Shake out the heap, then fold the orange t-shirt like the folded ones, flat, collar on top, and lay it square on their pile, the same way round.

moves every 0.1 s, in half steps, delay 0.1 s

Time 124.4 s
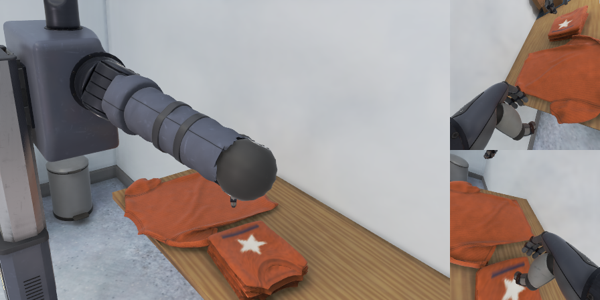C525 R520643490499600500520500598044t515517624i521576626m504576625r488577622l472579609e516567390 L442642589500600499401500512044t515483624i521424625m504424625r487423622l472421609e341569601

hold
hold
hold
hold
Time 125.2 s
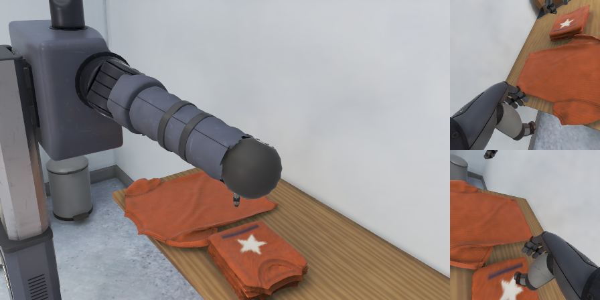C525 R519642489500600500520500598044t515517624i521576626m504576625r488577622l472579609e516567390 L440641588500600500401500512044t515483624i521424625m504424625r487423622l472421609e341569600

R470490534500488500500t500507499i500496499m500498499 L531492518500508500500
R457486549500482500500t500503500i500497500m500497500 L545488525500510500500i500504500
R447482558500478500500t500506500i500497500m500498500 L550484530500512500500t500494499i500502500
R440480558500478500500t500499501i500500501 L551482528500512500500t500499500
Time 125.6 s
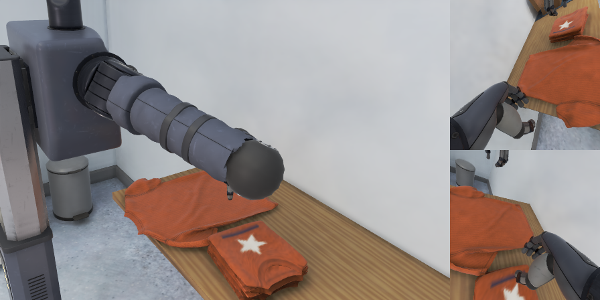C525 R511639497500600501510499600037t515521624i521573625m504574625r488574622l472576609e521571397 L447639592500600500402500517035t515478624i521428625m504428625r487428622l472426609e347575602

R438482557500478500500m500499500 L550482525500512500500t500495499i500502500m500502499
R438484557500476500500i500501500 L550482525500512500500t500502501i500500501m501500500
R438484557500476500500t500499500e530518578 L550484525503514499500m501500500
R438486557500476500500 L548488525503514499500m500499500
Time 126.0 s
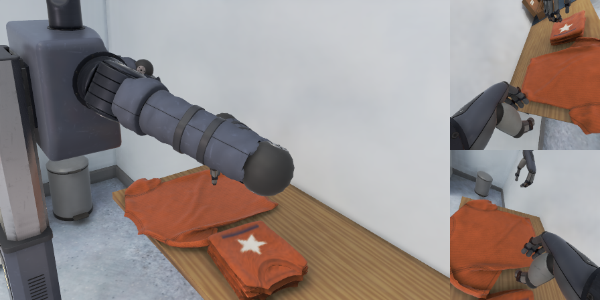C525 R498636510500600500492500600037t515521625i521573626m504573625r488574622l472576609e527577413 L458635598500600499404500527032t515476624i521429626m504429625r487428622l472426609e358583605

R437488556500476500500 L545488523500512500500t500501500
R437490556500478500500 L542488519500512500500i500500499
R436490554500478500500 L543490517500514500500
R436492554500478500500 L541492516500512500500
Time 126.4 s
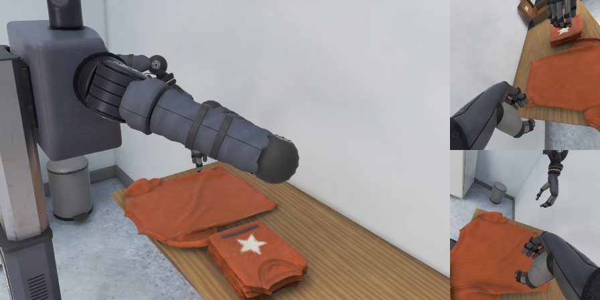C525 R484633522500600500475500597038t515520625i521574625m504573625r488574622l472576609e531581432 L468633602500600500407500536034t515478625i521429625m504429625r487428622l472426609e370587606

R436496554500480500500 L540494515500512500500
R434498553500480500500 L539494517501510498500
R432496552502480501500e490508588 L538494514501510498500
R432496552502482501500 L536494513500510500500
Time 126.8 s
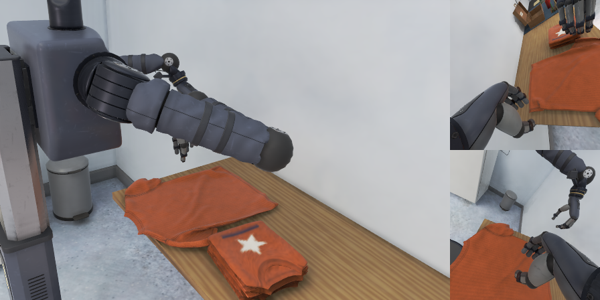C525 R470632534500600500460500592038t515520625i521574625m504573625r488574622l472576609e530584452 L477632606500600500410501544034t515478624i521428625m504429625r487428622l472426609e380589607

R434496553500482500500 L537494511500510500500
R434498553500482500500 L537494511502510501500
R432498552502482501500 L535494511502510501500
R432498549502480501500 L534496510501510498500
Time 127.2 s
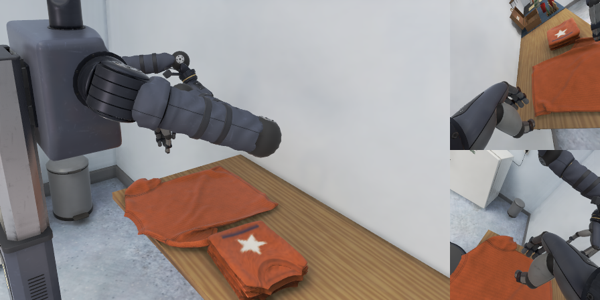C525 R456632545500600500448501585038t515520625i521574625m504573625r488574622l472576609e525586470 L485630609500600500414500551034t515478624i521428625m504429625r487428622l472426609e391589606

R432496549500480500500 L532496509501510498500
R431498551500482500500 L530496508500512500500
R433500547502482501500e457496570 L528498507500510500500
R445500538502486501500 L525498505500508500500
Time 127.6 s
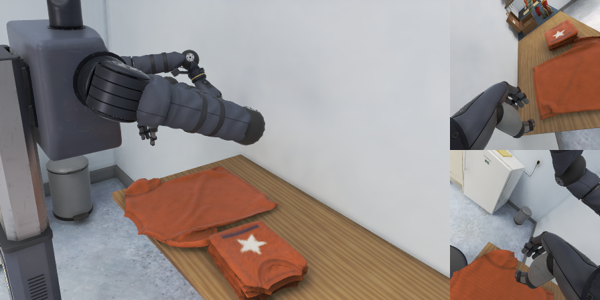C525 R441631556500600499436501577038t515520625i521574625m504573625r488574622l472576609e516586487 L492630610500600500419500558034t515478624i521428625m504429625r487428622l472426609e400589605

R462498527502490501500 L517498503500506500500
R481498514
L501500498
hold
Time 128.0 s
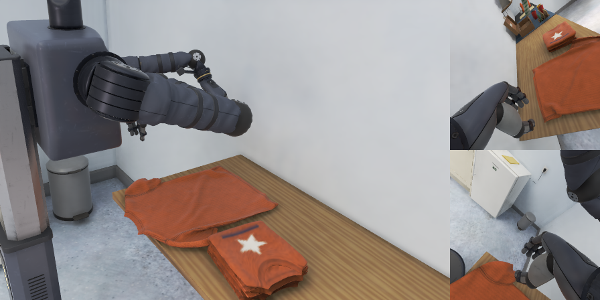C525 R434631561500600500431500573038t515520625i521574625m504573625r488574622l472576609e512586492 L495630611500600500421500561034t515478624i521428625m504429625r487428622l472426609e403588604

R501500498
hold
hold
R500502500 L500504500
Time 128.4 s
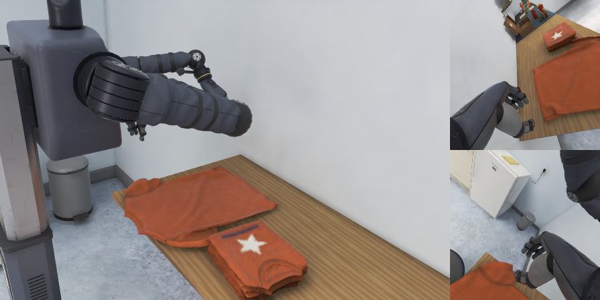C525 R434631561500600500432500573038t515520625i521574625m504573625r488574622l472576609e512586492 L495630611500600500421500561034t515478624i521428625m504429625r487428622l472426609e403588604

R500512500e499512502 L500514500e499510502
R500528500e501526503 L500528500e498524503
R500542500e499540502 L500540500e499540502
R500550500e498548499 L502550501e501546498
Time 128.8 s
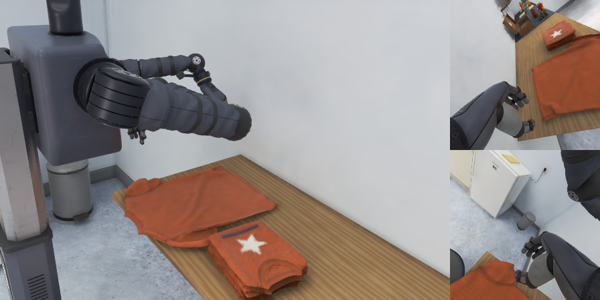C525 R434637561500600500432500573038t515520625i521574625m504573625r488574622l472576609e512591492 L495636611500600500421500561034t515478624i521428625m504429625r487428622l472426609e403593605

R500550500e498548499 L500550500e501546498
R501546498e500544500 L500546500e500544500
R499546497e500544500 L501544498e500544500
R500546500e499544502 L500544500e500544500
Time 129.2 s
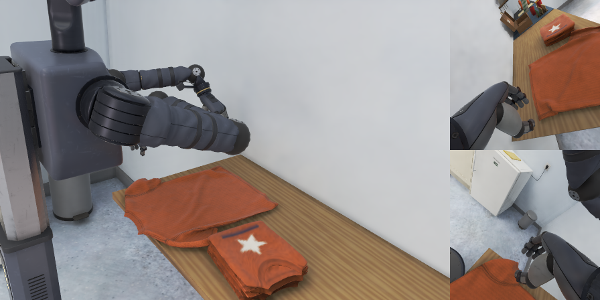C525 R434648561500600500432500573038t515520625i521574625m504573625r488574622l472576609e512601492 L495646611500600500421500561034t515478624i521428625m504429625r487428622l472426609e403603605

R500544500e499544502 L500544500e500544500
R500542500e499544502 L500544500e500544500
R500542500e499544502 L500542500e500544500
R500538500e499542502 L498538499e500542500
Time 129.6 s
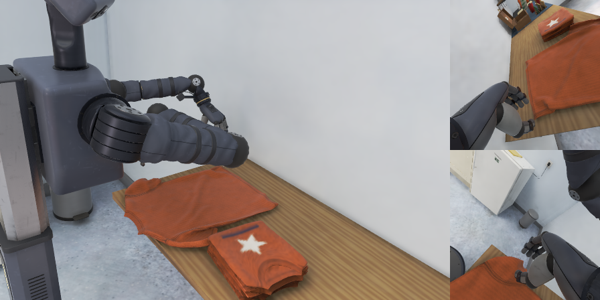C525 R434657561500600500432500573038t515520625i521574625m504573625r488574622l472576609e512611492 L495656611500600500421500561034t515478624i521428625m504429625r487428622l472426609e403613605

R500528500e501534503 L500528500e499536502
R498514499e501520503 L500514500e499520502
hold
hold
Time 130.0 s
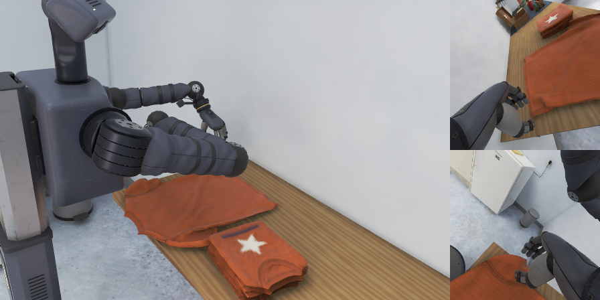C525 R434661561500600500432500573038t515520625i521574625m504573625r488574622l472576609e512615492 L495660611500600500421500561034t515478624i521428625m504429625r487428622l472426609e403617605

hold
hold
R497510505500498500500 L507512499500502500500
R492520510501494498500 L513522501500506500500
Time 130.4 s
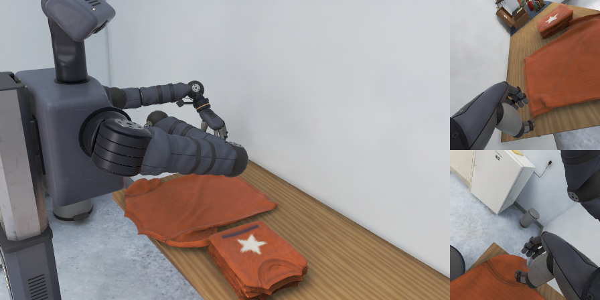C525 R433662562500600500431500572038t515520625i521574625m504573625r488574622l472576609e511616493 L495660611500600500421501561034t515478624i521428625m504429625r487428622l472426609e404618605

R487528511500492500500 L521532500502508501500
R486532513500492500500 L522538501502508501500
R487536511500492500500e476532505 L521542500500510500500
R490538510500494500500e476542498 L518542501500510500500
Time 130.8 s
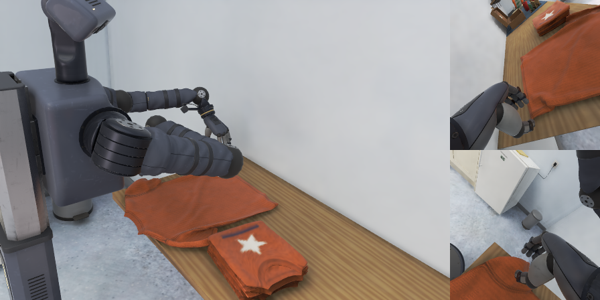C525 R431669564500600500427500568038t515520625i521574625m504573625r488574622l472576609e507620494 L500668611500600500425500566034t515478624i521428625m504429625r487428622l472426609e411619601

R492540507500494500500e480538496 L515542502500508500500
R496542503500494500500e484528496 L512542500502506501500
R499544502500494500500e484532491 L510546499503506499500
R499542502e480540487 L507546499501504498500
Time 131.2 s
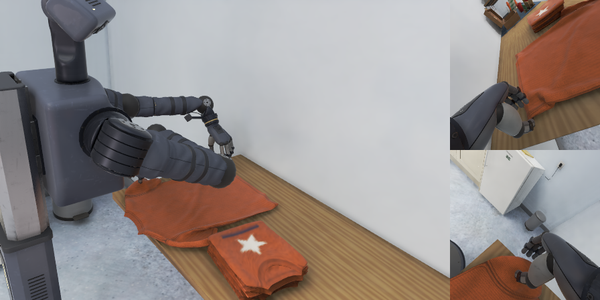C525 R430678565500600500424500565038t515520625i521574625m504573625r488574622l472576609e503627493 L502678611500600501429499570034t515478624i521428625m504429625r487428622l472426609e417621598

R500536500500498500500e483534489 L504536500500502500500
R500526500501498498500 L503524499500502500500
R500514500 L500514500
hold
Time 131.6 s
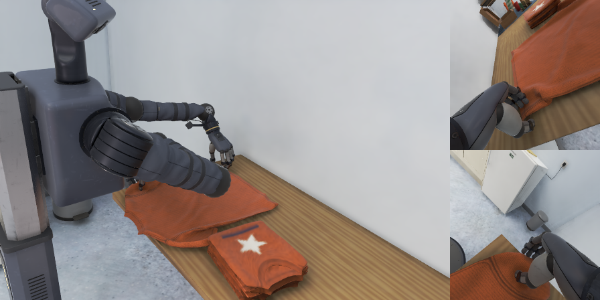C525 R430683566501600500423501564038t515520625i521574625m504573625r488574622l472576609e501632492 L503683611500600500430500571034t515478624i521429625m504429625r487428622l472426609e420623595

hold
Li500500501m500499501
Rt500505500i500495500m500495500r500495500l501494500 Lt500495500i500503501m500504501r500505500l500506500
Li500504501
Rt500505500i500494500m500495500r500495500l500494500 Lt500495500i500506500m500505500r500505500
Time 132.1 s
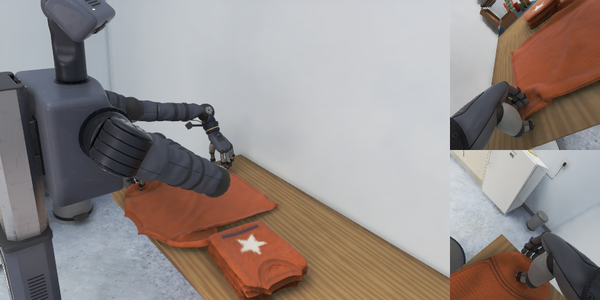C525 R430683565501600500423501564032t515523625i521570626m504570625r488570622l473571609e501632492 L503683611501600500430500571028t515474624i521430626m504432625r487432622l472430609e420623595

Rt500505500i500494500m500495500r500495500l500495500 Lt500495500i500507500m500505500r500505500l500505500
Rt500505500i500494500m500495500r500495500l500495500 Lt500496500i500507500m500505500r500505500l500505500
Rt500505500i500494500m500495500r500495500l500495500 Lt500496500i500507500m500505500r500505500l500505500
Rt500506500i500494500m500495500r500495500l500495500 Lt500496500i500507499m500505500r500505500l500505500
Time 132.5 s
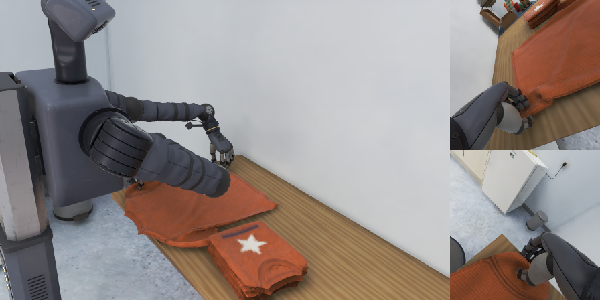C525 R430683565501600500423501564022t515527625i521563626m504564625r488565622l472566609e501632492 L503683611501600500430500571017t515469624i521437626m504437625r487438622l472436609e420623595

Rt500506500i500494500m500495500r500495500l500496500 Lt500496500i500508499m500505500r500505500l500505500
Rt500506500i500494500m500495500r500495500l500495500 Lt499495500i500507499m500505500r500506500l500505500
Rt500507500i500494500m500495500r500495500l500495500 Lt499495500m500505500r500506500l501505500
Rt501507500i500494500m500495500r500495500l500495500 Lt500495500i500505500m500505500r500506500l501505500
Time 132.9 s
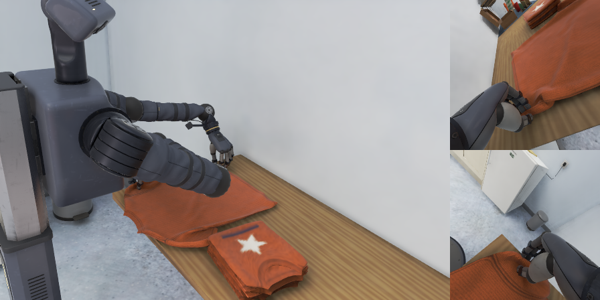C525 R430683565501600500423501564010t514532625i521556626m504558625r488559622l472560609e501632492 L503683611500600500430500571005t515464625i521445625m504444625r487444622l472442609e420623595

Rt501508499i500493499m500495500r500495500l500495500 Lt500495500i500505500m500505500r500506500l500505500
Rt501508499i500493499m500495500r500495500l500495500 Lt500494500i500505500m500505500r500506500l500505500
Rt500509499i500493498m500494500r500495500l500495500 Lt500493500i500506499m500505500r500505500l500505500
Rt500504499m500494499r500495500l501495500 Lt500491499i500506498m500505500l500504500
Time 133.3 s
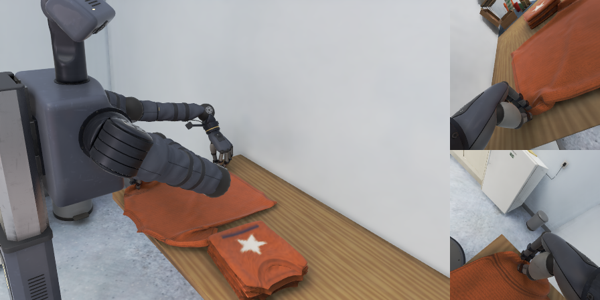C525 R430683565501600500423501564002t515535626i521551626m504553626r488553622l472553609e501632492 L503683611500600500430500571000t515462626i521448626m504448626r487451622l472448609e420623595

Rm500493499r500495500l501495500 Lt501490497i499506498m500502499
Rt501513496i499494498m500497498r500496500 Lt502477491i498512495m501506497
Rt503526491i499489496m500495497 Lt504466484i497518492m501509495
Rt504537484i498483492m501492495 Lt505463481i498521490m501510495
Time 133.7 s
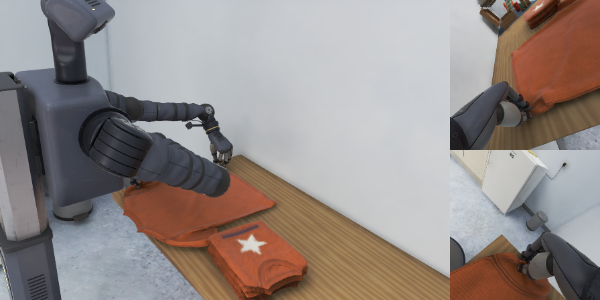C525 R429683565501600500423501564001t515535626i521551626m504551626r487548622l473549609e501632492 L503683611500600500430500572000t514461626i521449626m504450625r487453622l472451609e420623595

Rt505539482i498481491m501491495
Rm501490494 Li496520491
hold
hold
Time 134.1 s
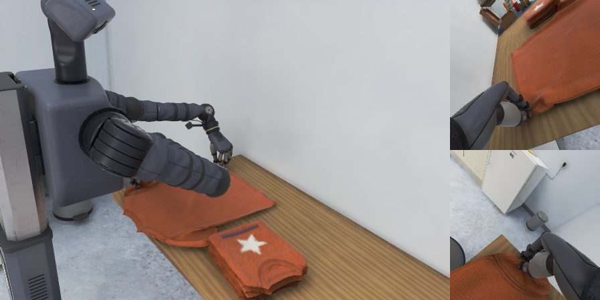C525 R430683565501600500423501564000t515538625i522551626m505552626r488547622l473549609e501632492 L503683611500600500430500571000t514459625i522450626m505450625r487453622l472451609e420623595

Lt505465482
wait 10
R504496497 L501500498
R507488492 L502494497
R509480489499502502500 L507488492
R511474485 L509484489
